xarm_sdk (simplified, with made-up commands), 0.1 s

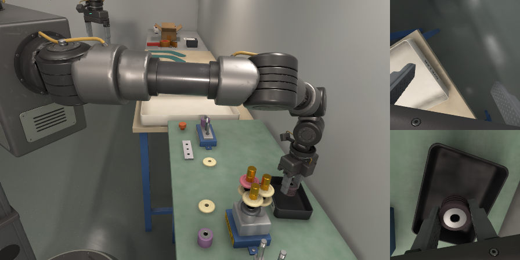R 490 -640 63, 0 0 -100, 91 -42 0, 39. L 550 313 337, 0 0 -100, 0 100 0, 110. Base. Camera -200 -732 619, 71 48 -51, 58 -81 6
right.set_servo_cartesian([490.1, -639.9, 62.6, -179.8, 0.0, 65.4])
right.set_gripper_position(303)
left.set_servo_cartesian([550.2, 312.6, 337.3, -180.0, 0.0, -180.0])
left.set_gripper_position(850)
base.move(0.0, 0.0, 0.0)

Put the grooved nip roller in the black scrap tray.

right.set_servo_cartesian([490.2, -639.9, 34.8, -179.8, 0.0, 65.4])
right.set_gripper_position(226)
left.set_servo_cartesian([550.2, 312.7, 337.0, -180.0, 0.0, -180.0])
